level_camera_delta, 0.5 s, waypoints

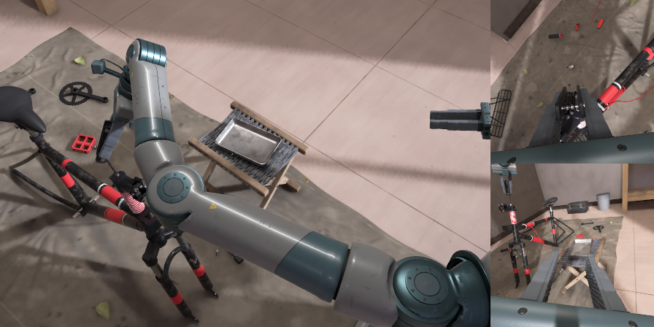R 534 1010 878, -94 26 24, 31 33 89, 45. L -327 913 697, -48 83 -30, -18 24 95, 28. Camera 1596, 1 81 58, 100 -1 0

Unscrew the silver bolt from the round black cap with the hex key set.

R500500500500500500500 L500493504494477505472
